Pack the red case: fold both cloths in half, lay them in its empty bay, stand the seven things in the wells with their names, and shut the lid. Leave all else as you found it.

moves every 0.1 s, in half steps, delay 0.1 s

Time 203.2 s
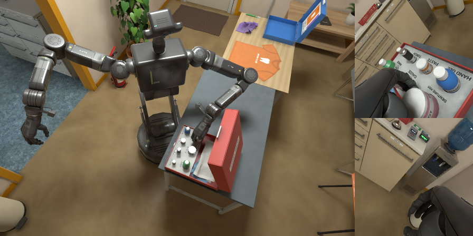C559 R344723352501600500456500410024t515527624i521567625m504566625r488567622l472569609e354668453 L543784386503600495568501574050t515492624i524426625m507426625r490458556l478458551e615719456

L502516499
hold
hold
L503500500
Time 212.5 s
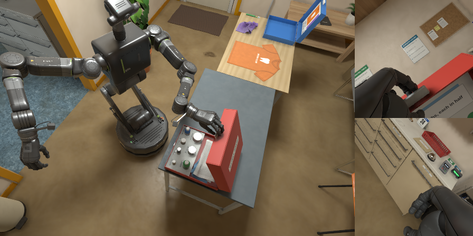C559 R356723325501600500502500400024t515527624i521567625m504566625r488567622l472569609e319667419 L554708356563568463441573534022t515474624i524438626m506435625r490460566l479461560e523711459

L476498512511500520500t500496500i500506500m500505500e503472497
L479498512510500518500t499500500i500507499m500505500e505468496
L479498512510500518500t500501500i499501499m500505500e501472494
L478500510509500514500i499500499m500505500e497482497
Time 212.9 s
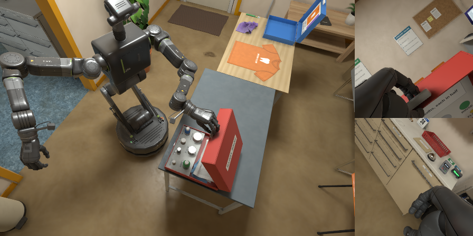C559 R356724325500600500502500400024t515527624i521567625m504566625r488567622l472569609e319668419 L549708358555577468433563539015t515473625i524444626m506441625r490460566l479461560e524706459

L478502510507502512500m500505500e499484496
L479506512505502509500m500505500
L479508512503500507500t500496500m500501500
L467520517t500488498i499504499m500503498r500500498l500499499
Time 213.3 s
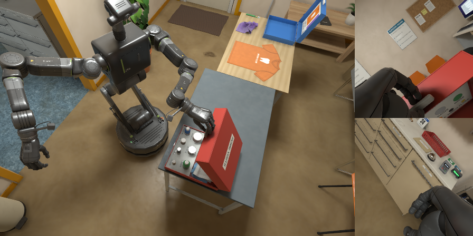C559 R356724325501600500502500400024t515527624i521567625m504566625r488567622l472569609e319668419 L545709360549583471429556542013t515473625i523443625m506447625r490460566l479461560e524705459

L451532522499500498500t501481495i499508497m499506496r500500497l501500497
L432550530495500491500t502479493i498510497m499508496r500500497l501500497
L423562535493500488500t502483494m499509496r500500497l501499497
L417574537492500484500i499508497r500500497l501499497e488558507
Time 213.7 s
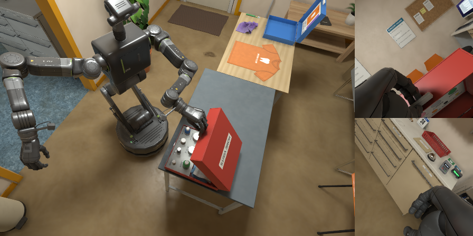C559 R356724325500600500502500400024t515527624i521567625m504566625r488567622l472569609e319668419 L535717364551581470430559541003t515466624i523446625m505448624r490460563l479461557e524713461

L421580536489500480500t502483494i499508497r500500497e482564507
L424588533488500479500r500500497l500500498
L430592531486500480500t501482493r500500497l500500498
L436596529488500482500
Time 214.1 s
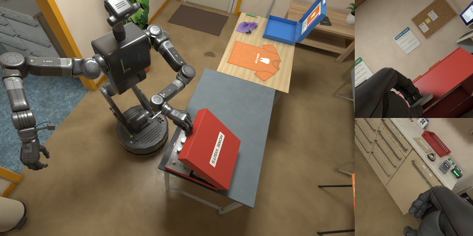C559 R356724325501600500502500400024t515527624i521567625m504566625r488567622l472569609e319668419 L520733370560571464439570536003t515467624i523448624m505449624r490460560l479460554e520726462

L442600527489500480500i499506497r500499498l500499498
L448604524490500482500
L454604522490500485500e443582518
L461608519491500486500t502480493i499505498r499499499l500499499e430594528
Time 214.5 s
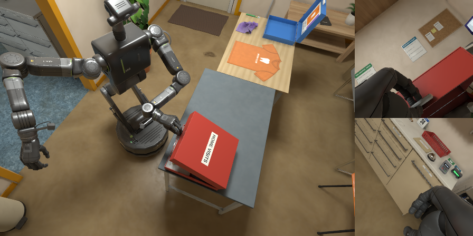C559 R356724325501600500502500400024t515527624i521567625m504566625r488567622l472569609e319668419 L509752375569560459449580530003t515467624i523448624m505449624r491459558l479459552e512739465

L467608517491500486500e426590532
L474598513493500488500e432568524
L482586510495500491500t502480493r500499499
L488564507496500495500
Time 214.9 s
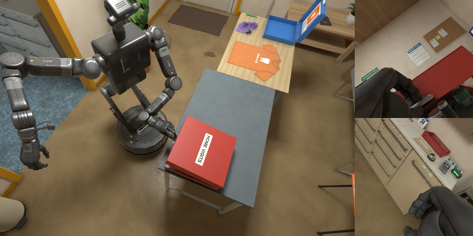C559 R356724325500600500502500400024t515527624i521567625m504566625r488567622l472569609e319668419 L504771377574550456457586526005t515468624i523448624m505449624r490458557l478458551e500753470

L492550506497500497500e464522506
L495536504497500497500e468518508
L497528503e472516507
L498524504500500500500e478510505
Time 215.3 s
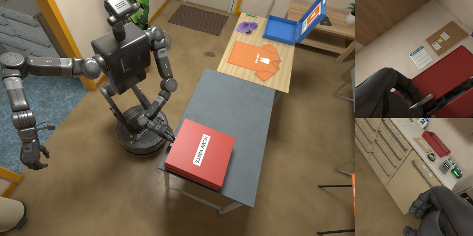C559 R356723325501600500502500400024t515527624i521567625m504566625r488567622l472569609e319667419 L502780378577545455461589523005t515468624i524448624m505447625r490458556l478458551e494757471

L500526503
L501524502i498508497r500499500
L503524500t501484494i497510496
L504524499
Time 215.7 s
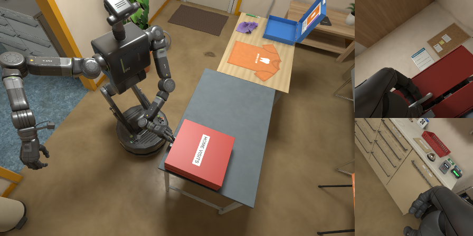C559 R356723325501600500502500400024t515527624i521567625m504566625r488567622l472569609e319667419 L502782378577544454462590522005t515465624i524445625m505444626r490457556l478458551e491757471

L504522499
hold
hold
hold
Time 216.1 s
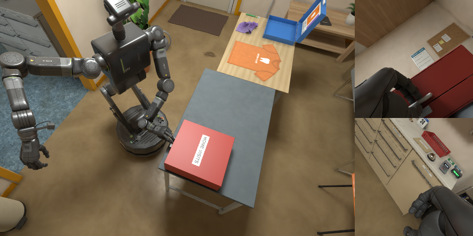C559 R356723325501600500502500400024t515527624i521567625m504566625r488567622l472569609e319667419 L501784378577544454462590522006t515465624i523445625m505444626r490457556l478458551e490758471

Lt501488496i499508497m500511495
Lt500496499i500503499m500504499
L503508500t500501500i500499500m500499500
Lt500501500i499499500m500499500
L504504499t500502500i499499500m500499500
L507502499501500502500t500503500i499500499m500499499
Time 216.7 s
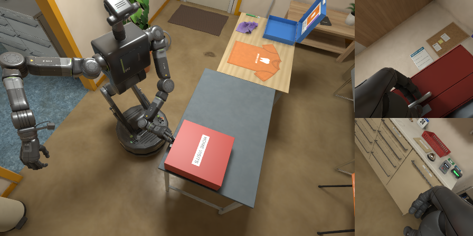C559 R356723325501600500502500400024t515527624i521567625m504566625r488567622l472569609e319668419 L501785378577545454461589523010t515466624i523441626m505440627r490457556l478458551e490758471

L507500499t500506500i500495499m500494499r500501501l500501501
L504498502t500511500i500488499m500487498r500502504
L492494506503500503500t500511500i500484499m501486499r500501503l500502505
L478488510t500506500i500491500m501492500r500501507l500501504
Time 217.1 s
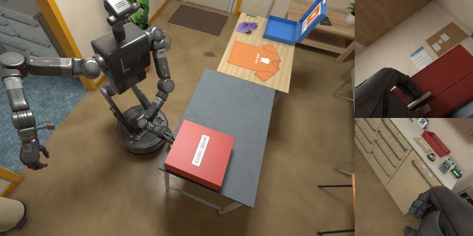C559 R356723325501600500502500400024t515527624i521567625m504566625r488567622l472569609e319667419 L500784378576545454461589523032t515476624i523430625m505429625r490459559l478460553e491758472

L461474519505500509500t500502500i501498500m501498500r500501505
L452460521507500512500m500501500r500501505l501501503
L451444522510500518500m500501500l501501503
L454438519511500520500e505494496
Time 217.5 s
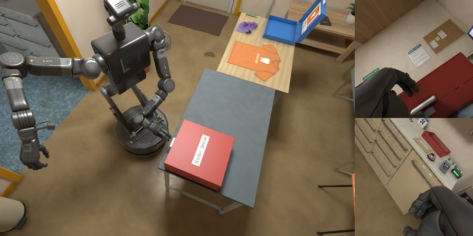C559 R356723325501600500502500400024t515527624i521567625m504566625r488567622l472569609e319667419 L492778382573553456455585527036t515479624i524428625m506427625r490460565l479461558e491759473

L460436517511500520500l500500502e502492490
L467440514512500518500e500490487
L478450510510500515500
L485460507507500512500
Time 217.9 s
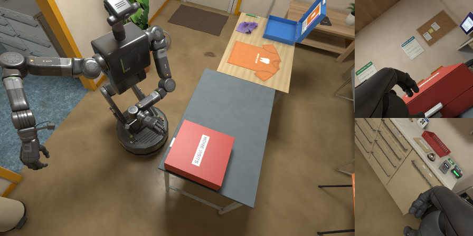C559 R356723325501600500502500400024t515527624i521567625m504566625r488567622l472569609e319667419 L484767385565565461445576533036t515479624i524428625m506427625r490460566l478461559e492758472

L491478505
L497490503
hold
hold
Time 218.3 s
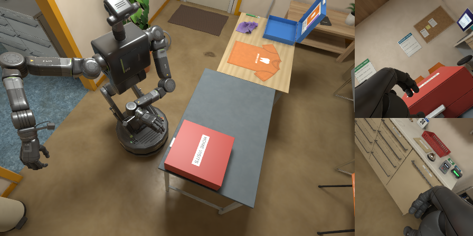C559 R356723325501600500502500400024t515527624i521567625m504566625r488567622l472569609e319667419 L483764386564567462443574535036t515479624i524428625m506427625r490460566l478461559e492757471

hold
hold
hold
L503500497
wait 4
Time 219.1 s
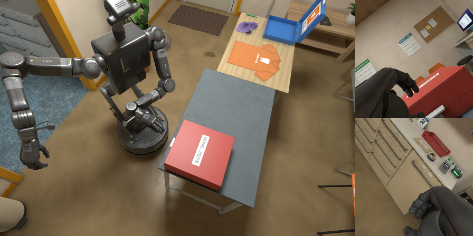C559 R356723325501600500502500400024t515527624i521567625m504566625r488567622l472569609e319667419 L483765386564567462443574535036t515479624i524428625m506427625r490460566l478461559e492757471

hold
hold
hold
hold
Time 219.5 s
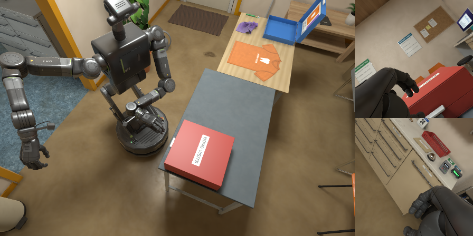C559 R356723325501600500502500400024t515527624i521567625m504566625r488567622l472569609e319667419 L483765386564567462443574535036t515479624i524428625m506427625r490460566l478461559e492757471

hold
hold
hold
hold
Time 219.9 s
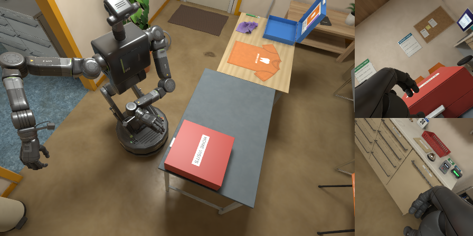C559 R356723325501600500502500400024t515527624i521567625m504566625r488567622l472569609e319667419 L483765386564567462443574535036t515479624i524428625m506427625r490460566l478461559e492757471

done
